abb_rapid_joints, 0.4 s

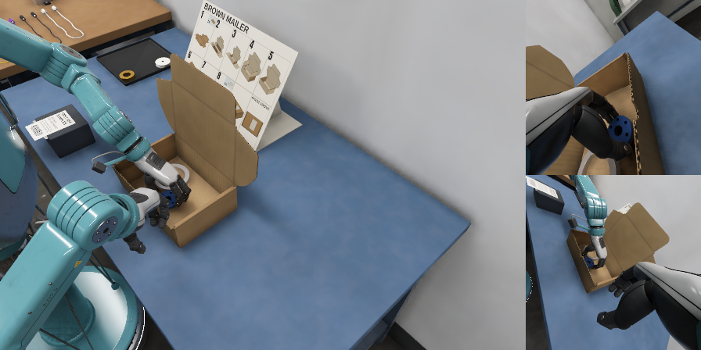R joints 2 49 13 130 75 -86 -21, 358 -298 998, 1 0 -100, 64 77 0, 43, tips 15 18 125, 21 76 125, 4 76 125. L joints 49 11 -80 92 20 -59 42, 419 -82 828, 2 -2 -100, -75 67 -3, 49, tips 14 -9 124, 21 -72 125, 4 -72 126. Torso joints 356. Base. Camera 390 -754 1597, 26 63 -73, 92 -38 0
T_ROB_R: MoveAbsJ [2.1,49.1,13.2,130.4,74.6,-86.4,-20.8], vmax, fine, tool0;
T_ROB_R: g_MoveTo 42.6;
T_ROB_R: Set_thumb [14.9,18.3,124.8];
T_ROB_R: Set_index [20.8,75.9,125.4];
T_ROB_R: Set_middle [4.3,75.8,125.2];
T_ROB_L: MoveAbsJ [48.5,10.7,-80.1,91.5,20.0,-59.4,41.5], vmax, fine, tool0;
T_ROB_L: g_MoveTo 48.7;
T_ROB_L: Set_thumb [14.4,-8.5,124.4];
T_ROB_L: Set_index [20.8,-72.2,125.2];
T_ROB_L: Set_middle [3.9,-72.3,125.7];
Set_torso [356.1];
Set_base [0.0,0.0,0.0];

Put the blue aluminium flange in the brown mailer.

T_ROB_R: MoveAbsJ [2.2,49.1,13.2,130.4,74.7,-86.5,-20.7], vmax, fine, tool0;
T_ROB_R: g_MoveTo 43.0;
T_ROB_R: Set_thumb [14.9,18.1,124.8];
T_ROB_R: Set_index [20.8,75.8,125.4];
T_ROB_R: Set_middle [4.1,76.6,125.1];
T_ROB_L: MoveAbsJ [48.6,10.6,-81.6,89.8,19.4,-57.3,42.6], vmax, fine, tool0;
T_ROB_L: g_MoveTo 34.1;
T_ROB_L: Set_thumb [16.0,-30.6,122.3];
T_ROB_L: Set_index [20.8,-60.9,123.2];
T_ROB_L: Set_middle [4.9,-63.0,122.7];
Set_base [0.0,-0.1,0.0];
